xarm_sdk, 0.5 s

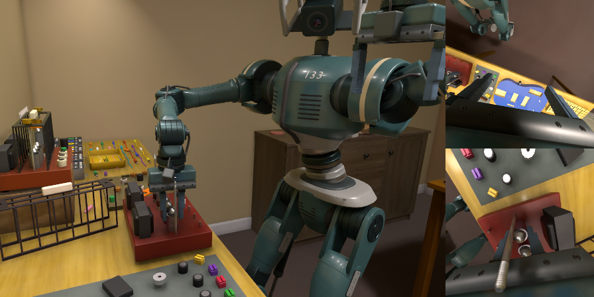R 463 -54 77, 0 0 -100, 96 -28 0, 30. L 252 332 408, 0 0 -100, 0 100 0, 110. Base. Camera 767 612 437, -54 -80 -25, -83 56 2
right.set_servo_cartesian([463.3, -54.1, 77.2, -179.8, 0.2, 73.9])
right.set_gripper_position(232)
left.set_servo_cartesian([252.0, 331.9, 408.4, -180.0, 0.1, -179.9])
left.set_gripper_position(850)
base.move(0.0, 0.0, 0.0)

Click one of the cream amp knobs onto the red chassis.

right.set_servo_cartesian([463.0, -54.5, 87.4, -179.8, 0.1, 74.0])
right.set_gripper_position(309)
left.set_servo_cartesian([252.2, 331.9, 408.4, -180.0, 0.1, -179.9])
